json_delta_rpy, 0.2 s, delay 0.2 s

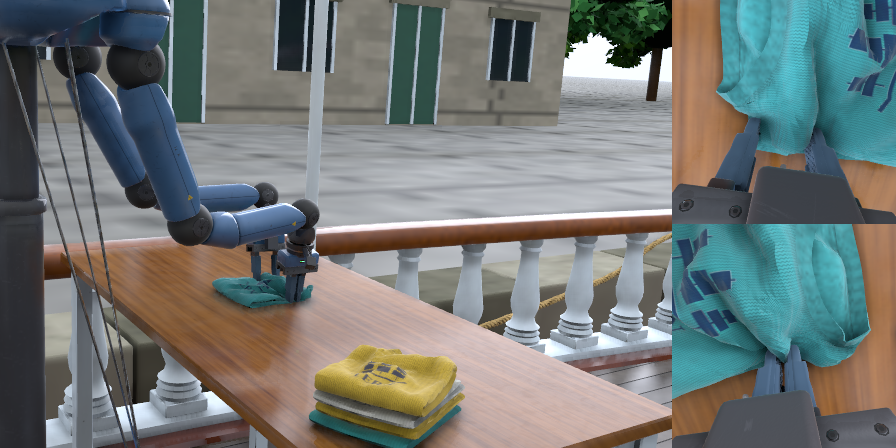R 527 -106 17, 1 18 -98, 100 -1 1, 8. L 539 62 19, -4 -21 -98, -100 3 3, 47. Base. Camera -476 -1854 612, 53 83 -20, 85 -53 6

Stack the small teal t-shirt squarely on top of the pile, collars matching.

{"right": {"grip": 0.08}, "left": {"position": {"x": -2.2, "y": -0.2, "z": -0.9}, "rotation": {"roll": 0.2, "pitch": -0.5, "yaw": 0.0}, "grip": 0.39}}
